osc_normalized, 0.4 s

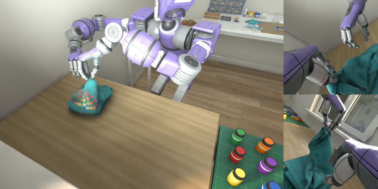R 545 -245 929, 19 32 -93, 67 65 36, 31, tips 15 24 124, 21 70 125, 4 70 125, -13 71 122. L 594 -102 1002, 31 3 -95, -54 83 -15, 0, tips 16 -36 125, 22 -50 126, 8 -50 126, -13 -47 122. Base. Camera 897 420 1404, -58 -45 -67, -61 79 -1

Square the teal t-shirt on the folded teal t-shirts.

[-0.074, 0.162, -0.029, 0.213, -0.149, -0.053, 0.36, 0.000, 0.000, 0.000, 0.000, 0.000, 0.000, 0.000, 0.000, 0.000, 0.000, 0.000, 0.000, 0.000, 0.000, 0.000, 0.000, 0.000, 0.000, 1.00, 0.000, 0.000, 0.000, 0.000, 0.000, 0.000, 0.000, 0.000, 0.000, 0.000, 0.000, 0.000, 0.000, 0.000, 0.000]
